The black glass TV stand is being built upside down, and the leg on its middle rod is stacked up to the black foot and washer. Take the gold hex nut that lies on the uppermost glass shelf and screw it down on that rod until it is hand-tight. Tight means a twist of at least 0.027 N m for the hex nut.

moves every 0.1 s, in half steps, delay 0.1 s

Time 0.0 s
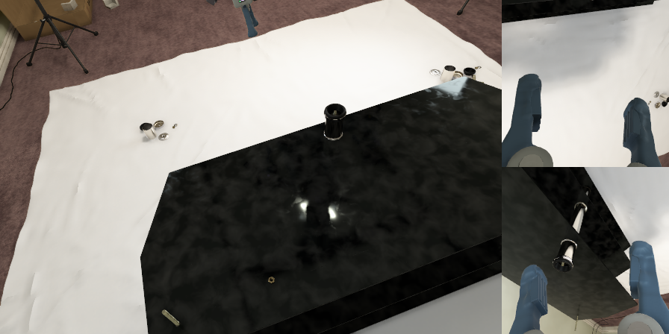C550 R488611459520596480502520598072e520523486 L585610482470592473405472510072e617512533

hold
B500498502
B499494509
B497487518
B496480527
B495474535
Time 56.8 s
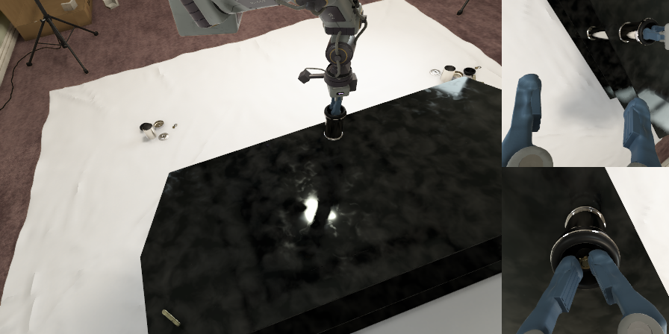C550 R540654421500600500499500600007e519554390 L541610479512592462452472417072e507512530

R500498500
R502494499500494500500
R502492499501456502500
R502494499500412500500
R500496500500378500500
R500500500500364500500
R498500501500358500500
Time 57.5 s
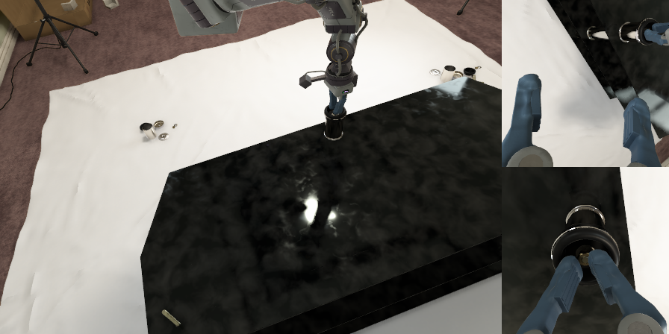C550 R540653421500600500460500592007e519551391 L541610479512592462452472417072e507512530

R500500500500358500500
R500500500500358500500
R500500500500358500500
R500500500501358502500
R500500500501360502500
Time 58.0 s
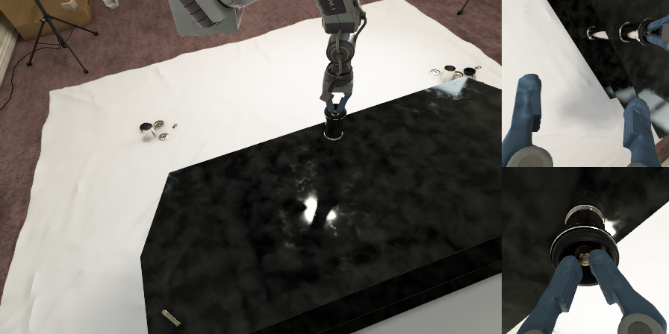C550 R540653421500600500401500512007e521547397 L541610479512592462452472417072e507512530

R500500500500360500500
R500500500500360500500
R500500500500358500500e504488522
R500500500500358500500
R500500500500358500500
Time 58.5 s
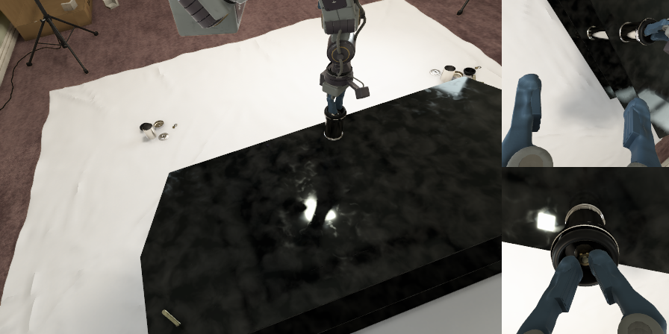C550 R540653421500600500439500421007e522544403 L541610479512592462452472417072e507512530

R499500498500358500500
R499500498501358502500
R500500500501358502500
R500500500500360500500
R500500500500360500500
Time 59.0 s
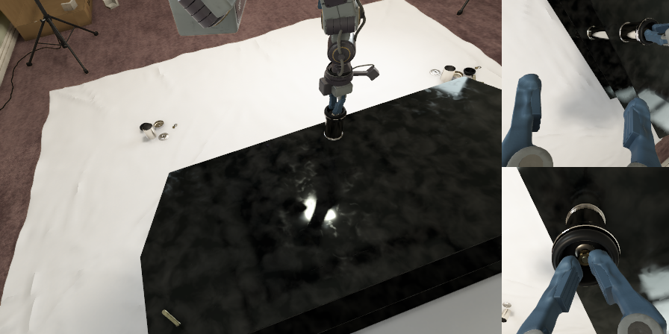C550 R540653421500600500538500408007e523541409 L541610479512592462452472417072e507512529

R500500500500360500500
R500500500500358500500
R500500500502358499500
R500500500500358500500
R500502500500358500500
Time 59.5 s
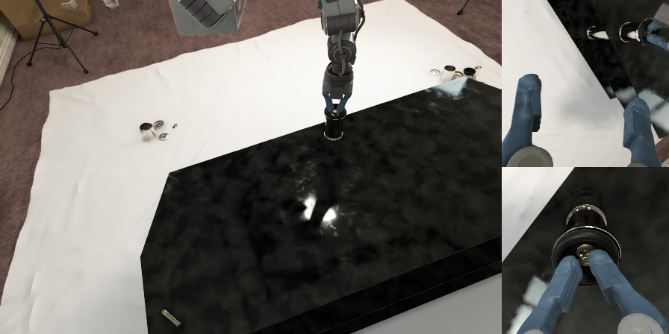C550 R540653421500600500599500486007e524540417 L541610479512592462452472417072e507512529

R500502500500358500500e504502531
R500504500500360500500
R500504500500366500500
R499506498500406500500
R498506501500456500500
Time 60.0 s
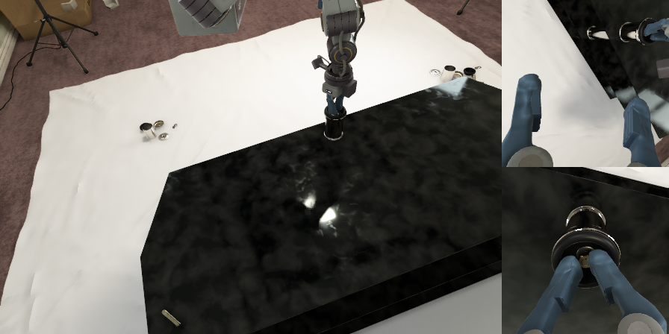C550 R540654421500600500563500578007e524540424 L541610479512592462452472417072e507512530

R497506499500530500500
R498504501500588500500
R497504499500626500500
R497504499500640500500
R497504499500644500500
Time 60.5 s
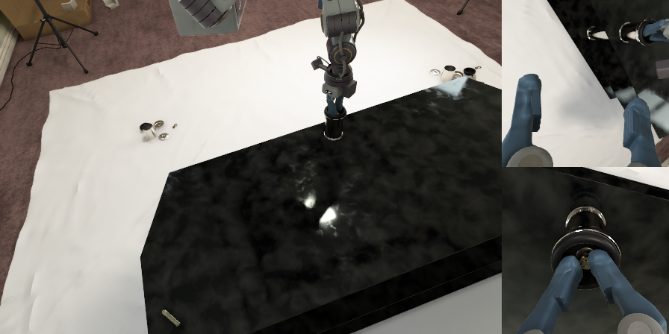C550 R540654421500600500576500565007e525540423 L541610479512591462452472417072e507512529

R497504499501644502500e499508455
R497504499501644502500
R497504499501644502500
R497504499500644500500
R497504499498646501500
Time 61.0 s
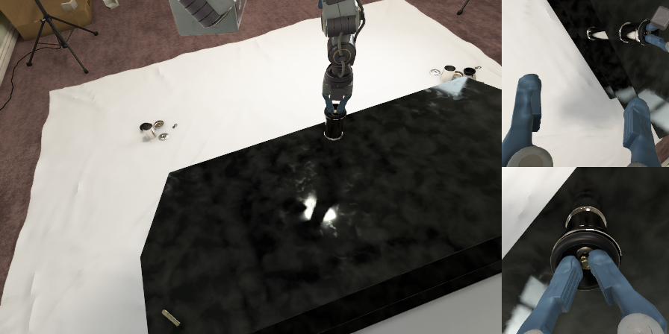C550 R540654421500600500595500468007e524541414 L541610479512591462452472417072e507512529

R497504499498646501500
R497504499501646502500
R497504499500644500500
R497504499500644500500e494518457
R496504500500644500500
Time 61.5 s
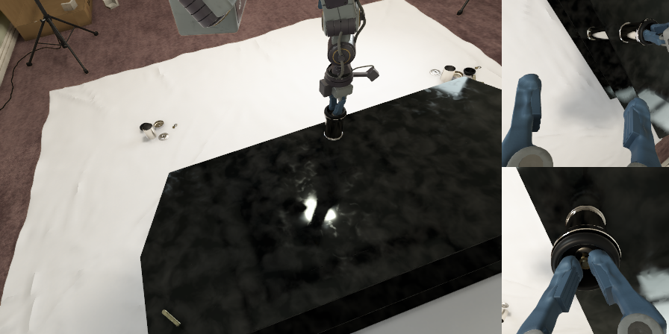C550 R540655421500600500520500402007e523543408 L541610479512591462452472417072e507512529

R496504500500646500500
R496504500500644500500
R498504501500644500500
R498504501500644500500
R498504501502646499500
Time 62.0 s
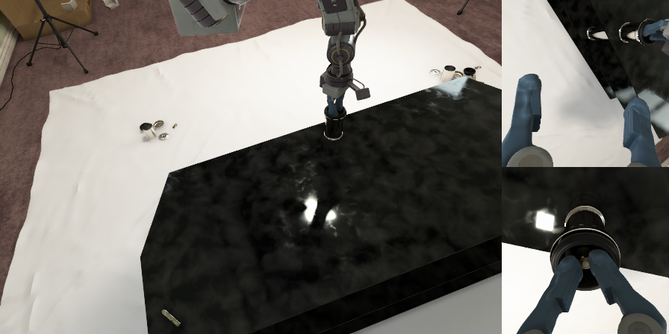C550 R540655421500600499426500433007e522546401 L541610479512591462452472417072e507512530

R498504501502646499500
R498504501500646500500
R498504501500644500500
R498504501500644500500
R498504501500644500500
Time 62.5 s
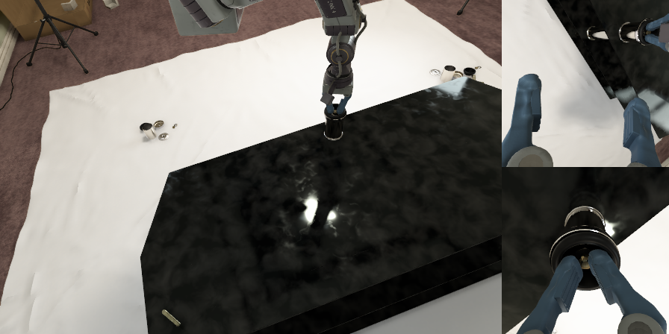C550 R540655421500600500405500531007e521549395 L541610479512591462452472417072e507512529

R498504501500644500500
R498504501500646500500
R498504501500638500500
R498504501500600500500
hold
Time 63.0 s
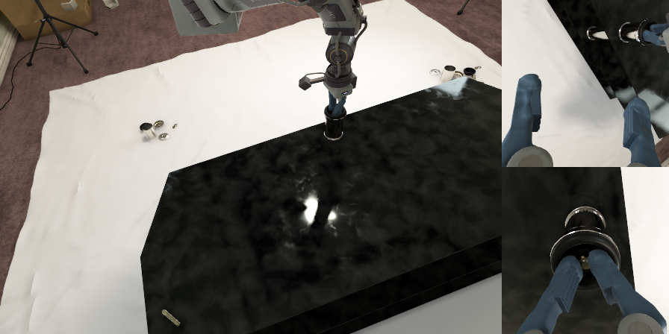C550 R540655421500600500478500598007e520553391 L541610479512591462452472417072e507512529

hold
hold
hold
R500498500
R500492500500494500500
R502492499500456500500
